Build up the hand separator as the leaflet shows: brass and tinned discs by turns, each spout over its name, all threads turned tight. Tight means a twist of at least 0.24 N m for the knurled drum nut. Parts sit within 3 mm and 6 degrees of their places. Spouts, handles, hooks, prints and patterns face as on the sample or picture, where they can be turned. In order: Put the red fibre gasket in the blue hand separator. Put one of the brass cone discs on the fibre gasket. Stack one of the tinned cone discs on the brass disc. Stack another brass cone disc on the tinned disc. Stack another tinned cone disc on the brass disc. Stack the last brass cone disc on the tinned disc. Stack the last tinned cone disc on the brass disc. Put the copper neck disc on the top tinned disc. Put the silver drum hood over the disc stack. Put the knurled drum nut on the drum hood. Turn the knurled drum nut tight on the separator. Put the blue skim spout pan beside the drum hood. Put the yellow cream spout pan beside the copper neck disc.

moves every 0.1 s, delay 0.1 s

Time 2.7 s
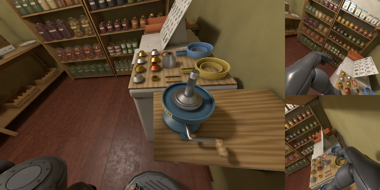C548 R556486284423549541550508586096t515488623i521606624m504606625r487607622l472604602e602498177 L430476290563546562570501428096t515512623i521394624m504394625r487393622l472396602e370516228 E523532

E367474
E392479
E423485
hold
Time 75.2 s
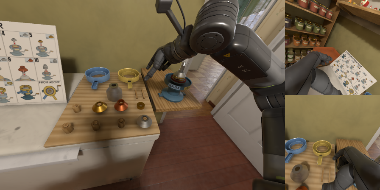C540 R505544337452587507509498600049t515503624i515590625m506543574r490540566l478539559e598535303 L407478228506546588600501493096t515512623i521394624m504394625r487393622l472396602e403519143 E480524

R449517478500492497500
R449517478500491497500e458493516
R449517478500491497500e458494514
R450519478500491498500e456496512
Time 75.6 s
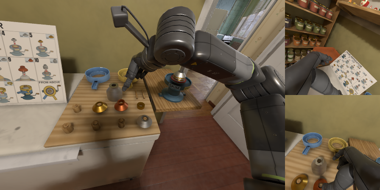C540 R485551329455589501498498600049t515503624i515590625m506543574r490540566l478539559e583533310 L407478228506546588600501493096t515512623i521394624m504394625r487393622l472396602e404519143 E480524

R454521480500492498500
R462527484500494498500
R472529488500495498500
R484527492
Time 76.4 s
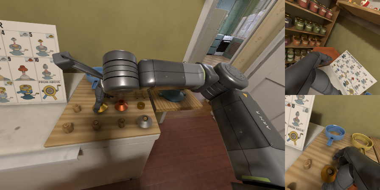C540 R463569319460591495485498599049t515503624i515590625m506543574r490540566l478539559e562536316 L407478228506546588600501493096t515512623i521394624m504394625r487393622l472396602e404518143 E480524

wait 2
R502499500
R503499500
R504499500
hold
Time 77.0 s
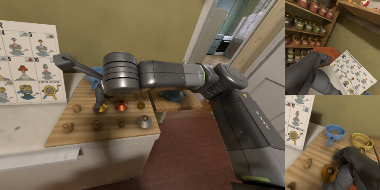C540 R463569319460591495485498599049t515503624i515590625m506543574r490540566l478539559e563536316 L407478228506546588600501493096t515512623i521394624m504394625r487393622l472396602e404518143 E480524

hold
hold
R500503500
R500507501
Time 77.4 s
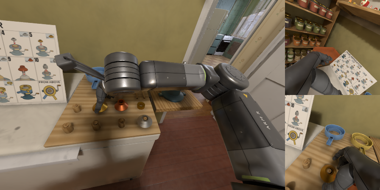C540 R463569319460591495485498599049t515503624i515590625m506543574r490540566l478539559e563537316 L407478228506546588600501493096t515512623i521394624m504394625r487393622l472396602e404518143 E480524

R499512501
R500514500
R500513500
R501510500
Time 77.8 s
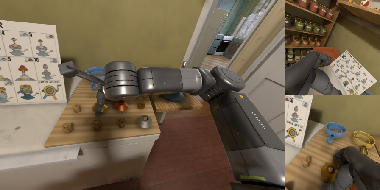C540 R463574319460591495485498599049t515503624i515590625m506543574r490540566l478539559e563539316 L407478228506546588600501493096t515512623i521394624m504394625r487393622l472396602e404518143 E480524

R501506500
hold
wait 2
Rt500505500i500494500
Rt500511500i500488500
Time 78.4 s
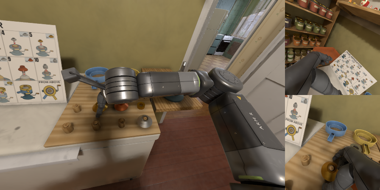C540 R463576319460591495485498599049t515503624i515590625m506543574r490540566l478539559e563541317 L407478228506546588600501493096t515512623i521394624m504394625r487393622l472396602e404518143 E480524

Rt500512500i500488500
Rt500511500i500495500
Rt500499500
Rt500503500i500494500m500500498r500500499l501500499
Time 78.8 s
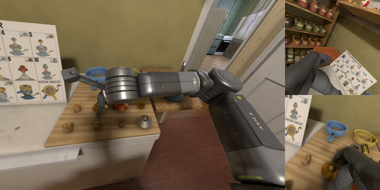C540 R463576319460591495485498599035t515512625i515582625m506543574r490540566l478539559e563541317 L407478228506546588600501493096t515512623i521394624m504394625r487393622l472396602e404518143 E480524

Ri501492500m500500497r500500497l501500497
Rt500505500m500500497
Rt501506499m500500497r500500497
Rm500500497r500500497l500500498
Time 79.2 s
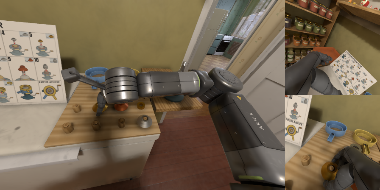C540 R463576319460591495485498599036t515510625i515579626m506544571r490540563l479539557e563540317 L407478228506546588600501493096t515512623i521394624m504394625r487393622l472396602e404518143 E480524

Rm500500497
R501498499
R502491499t500506500m500501498r500501498l500501499
R503482500
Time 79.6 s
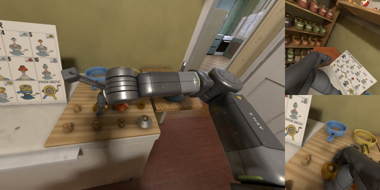C540 R463576319460591495485498599036t515511624i515580626m506544568r490540561l479539555e563540317 L407478228506546588600501493096t515512623i521394624m504394625r487393622l472396602e404518143 E480524

R507470503
R512463505
R521459508500502500500
R528461511
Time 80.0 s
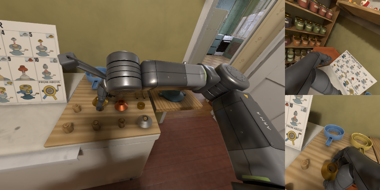C540 R465567320460591495485498599036t515511624i515580626m506545567r490541559l478540554e565536315 L407478228506546588600501493096t515512623i521394624m504394625r487393622l472396602e404518143 E480524

R536466514499503500500
R541470517500504500500
R546474519500505500500e538496488
R548478520500505500500e541499486
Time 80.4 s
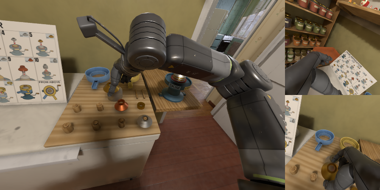C540 R477554326459591497489499599036t515511624i515580626m506545567r490541559l478540554e575532312 L407478228506546588600501493096t515512623i521394624m504394625r487393622l472396602e404518143 E480524

R551481521500504500500e541501484
R552483521500504500500
R552484522500505500500
R551484522500505500500
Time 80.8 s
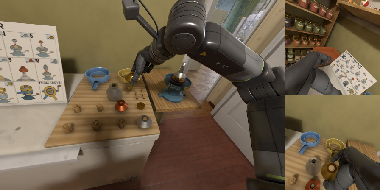C540 R498546335459591499495499600036t515511624i515580626m506545567r490541559l478540554e594534305 L407479229506546588600501493096t515512623i521394624m504394625r487393622l472396602e403519143 E480524

R551483522500505500500
R552483522500505500500
R552483522500505500500
R551484521500505500500
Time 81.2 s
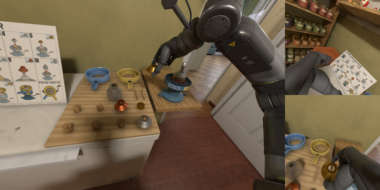C540 R516541343459591502501499600036t515511624i515580626m506545567r490541559l478540554e602536300 L407479229506546588600501493096t515512623i521394624m504394625r487393622l472396602e403519143 E480524

R549485521500505500500
R549486521500505500500
R545488519500504500500e513500487
R541491517500504499500
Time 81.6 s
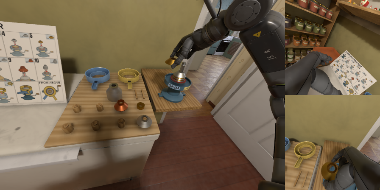C540 R535535352459591504508499600036t515511624i515580626m506545567r490541559l478540554e609538295 L407479229506546588600501493096t515512623i521394624m504394625r487393622l472396602e403519143 E480524

R532495513
R521500509500502500500
R510501504
R503500501
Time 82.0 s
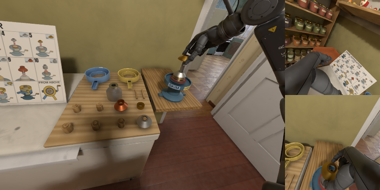C540 R548533357459591505511499599036t515511624i515580626m506545567r490541559l478540554e613539291 L407478228506546588600501493096t515512623i521394624m504394625r487393622l472396602e403519143 E480524

hold
hold
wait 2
R498500500
hold
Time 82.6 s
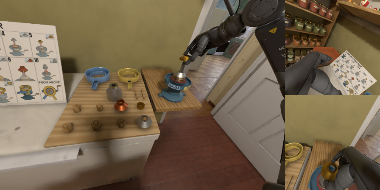C540 R549533357459591505512499599036t515511624i515580626m506545567r490541559l478540554e613539291 L407478228506546588600501493096t515512623i521394624m504394625r487393622l472396602e403519143 E480524

Rt502506500i500494499r500501499l500501499
hold
hold
R500503497501500499500
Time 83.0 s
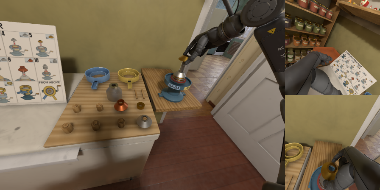C540 R549533358459591505512499599036t517511624i515579625m506545567r490542559l478541553e613539291 L407478228506546588600501493096t515512623i521394624m504394625r487393622l472396602e403519143 E480524

R500508496501500498500
R500513497t499507500
R500515499
R500517499
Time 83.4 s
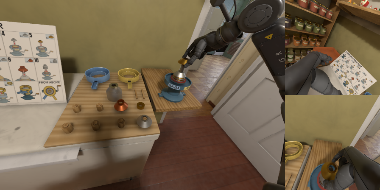C540 R549537357461592506512498599036t516511624i515579625m506545567r490542558l478541553e614540290 L407478228506546588600501493096t515512623i521394624m504394625r487393622l472396602e403519143 E480524

R500518500
R500521499
R499522499
R500519499
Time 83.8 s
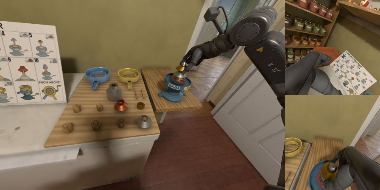C540 R549545357461592506512498599036t516511625i515580625m506545567r490542558l478541553e617544288 L407478228506546588600501493096t515512623i521394624m504394625r487393622l472396602e403519143 E480524

R500512500
R500505500
hold
hold
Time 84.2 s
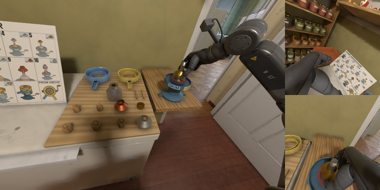C540 R549550357461592506512498599036t516511625i515580625m506545567r490542558l478541553e619546287 L407478228506546588600501493096t515512623i521394624m504394625r487393622l472396602e403519143 E480524

hold
R500500500t500503500i500497500
Rt501500500i500499500
Rt500499500i500501500
R500498499t500498500i500502500
R500496499t500498500i500503500
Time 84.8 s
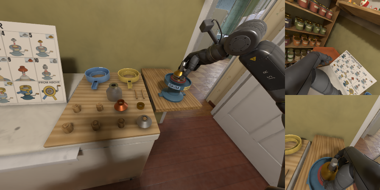C540 R549550357461592506512498599038t516510625i515581625m506545567r490542558l478541553e619546287 L407478228506546588600501493096t515512623i521394624m504394625r487393622l472396602e403519143 E480524

R500494499t500497500i500503500
R499489500t500493500i500508500m500499503r500500502l500500502
R499483500t499495500m500499505l500500503
R499470499m500500505l501498505
